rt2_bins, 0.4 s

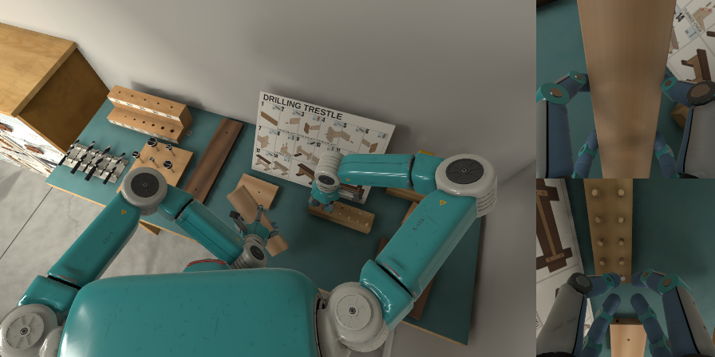R 380 -292 119, -1 0 -100, -34 94 0, 20, tips 0 -17 123, 17 0 123, 0 17 123, -17 0 123. L 323 -88 127, 70 -6 -72, 68 -25 68, 79, tips 0 47 123, 45 0 123, 0 -45 123, -47 0 123. Base. Camera 28 -166 1025, 44 4 -90, -4 -100 -7

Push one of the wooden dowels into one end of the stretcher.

0 128 126 121 128 128 129 214 128 128 128 128 128 128 128 128 128 128 128 128 137 126 144 144 86 91 124 128 128 128 128 128 128 128 128 128 128 128 128 128 128 128
